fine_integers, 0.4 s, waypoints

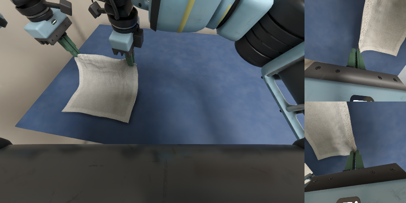R 522 78 120, 11 6 -99, 97 -21 9, 5. L 571 299 120, 8 -9 -99, -97 20 -10, 2. Base. Head 0 61. Camera 214 0 373, 48 0 -88, 0 -100 0
52214,7787,11992,24194,19640,1952,458,57130,29881,12026,-19744,24300,-1896,246,0,0,0,9,10655

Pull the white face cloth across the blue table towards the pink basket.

52527,7014,16484,23859,19720,2701,579,57018,29319,16499,-19850,24046,-2766,0,-1,-24,-1,6,10654
